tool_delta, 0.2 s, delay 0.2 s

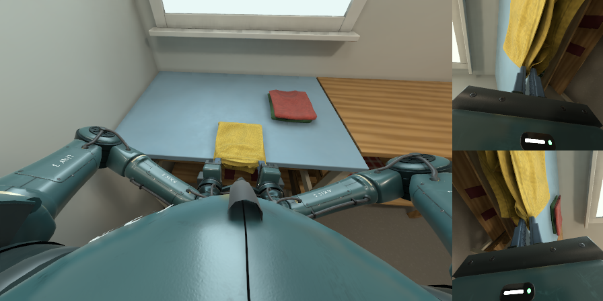R 122 446 281, 4 43 90, 9 -90 42, 9. L -29 448 294, 9 42 90, 0 91 -42, 9. Base. Head 5 52. Camera 476, 0 79 62, 100 0 0

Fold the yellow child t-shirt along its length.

R500503499499500500508 L500497498500500499508 B500500500
